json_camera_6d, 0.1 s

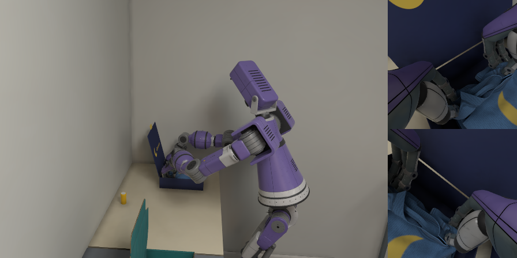R -128 262 2181, 18 93 32, -98 17 4, 1, tips 16 41 123, 21 57 125, 4 58 125, -13 55 121. L -134 302 2062, 25 81 54, 94 -8 -32, 2, tips 15 -40 123, 21 -57 125, 4 -56 124, -12 -55 122. Base. Camera 1008, 4 -95 -32
{"right": {"position": [-0.128, 0.262, 2.181], "rotation": [0.014, 0.323, -0.946, -0.984, 0.171, 0.043], "gripper": 0.001, "thumb": [0.016, 0.041, 0.123], "index": [0.021, 0.057, 0.125], "middle": [0.004, 0.058, 0.125], "ring": [-0.013, 0.055, 0.121]}, "left": {"position": [-0.134, 0.302, 2.062], "rotation": [0.216, -0.585, 0.782, 0.944, -0.079, -0.320], "gripper": 0.002, "thumb": [0.015, -0.040, 0.123], "index": [0.021, -0.057, 0.125], "middle": [0.004, -0.056, 0.124], "ring": [-0.012, -0.055, 0.122]}, "base": [0.000, 0.000, 0.000]}

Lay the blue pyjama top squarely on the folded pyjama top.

{"right": {"position": [-0.129, 0.264, 2.182], "rotation": [0.015, 0.324, -0.946, -0.984, 0.171, 0.044], "gripper": 0.014, "thumb": [0.015, 0.032, 0.125], "index": [0.021, 0.061, 0.126], "middle": [0.004, 0.061, 0.125], "ring": [-0.013, 0.061, 0.121]}, "left": {"position": [-0.135, 0.303, 2.062], "rotation": [0.215, -0.585, 0.782, 0.944, -0.080, -0.319], "gripper": 0.013, "thumb": [0.015, -0.032, 0.124], "index": [0.021, -0.061, 0.125], "middle": [0.004, -0.061, 0.125], "ring": [-0.012, -0.062, 0.122]}, "base": [0.000, 0.000, 0.000]}
